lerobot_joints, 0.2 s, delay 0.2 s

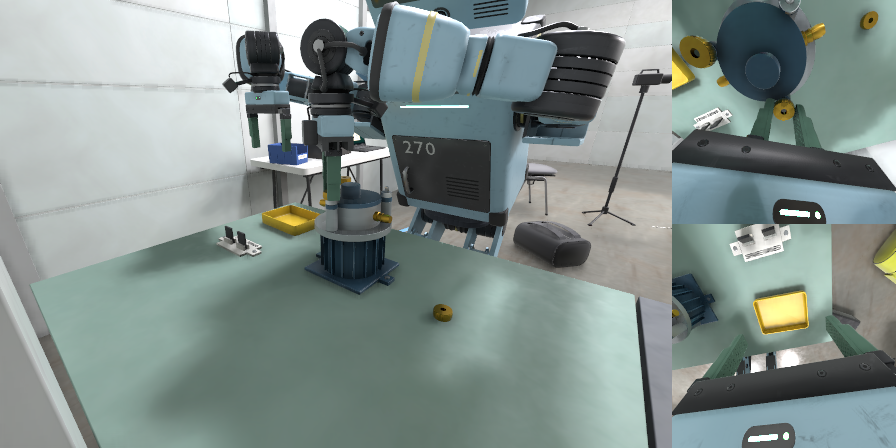R joints 141 62 -96 118 -74 97 -124, 429 -296 222, 0 0 -100, 0 -100 0, 110. L joints 122 9 -83 78 92 -98 -149, 537 0 177, 1 -1 -100, 62 79 0, 28. Torso joints 384. Base. Camera 915 335 311, -71 -61 -36, -65 76 -1
{"right_j1.pos": 141.5, "right_j2.pos": 62.3, "right_j3.pos": -96.1, "right_j4.pos": 118.2, "right_j5.pos": -74.0, "right_j6.pos": 97.4, "right_j7.pos": -123.6, "right_grip.pos": 100, "left_j1.pos": 122.3, "left_j2.pos": 9.1, "left_j3.pos": -82.9, "left_j4.pos": 78.1, "left_j5.pos": 91.8, "left_j6.pos": -97.7, "left_j7.pos": -148.6, "left_grip.pos": 25, "t1.pos": 384.0, "forward.pos": 0.0, "left.pos": 0.0, "turn_left.pos": 0.0}

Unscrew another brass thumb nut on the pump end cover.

{"right_j1.pos": 141.1, "right_j2.pos": 62.3, "right_j3.pos": -96.4, "right_j4.pos": 118.2, "right_j5.pos": -74.2, "right_j6.pos": 97.1, "right_j7.pos": -123.7, "right_grip.pos": 100, "left_j1.pos": 122.0, "left_j2.pos": 9.3, "left_j3.pos": -83.2, "left_j4.pos": 78.3, "left_j5.pos": 91.8, "left_j6.pos": -97.1, "left_j7.pos": -113.3, "left_grip.pos": 16, "t1.pos": 386.6, "forward.pos": 0.0, "left.pos": -0.1, "turn_left.pos": 0.0}
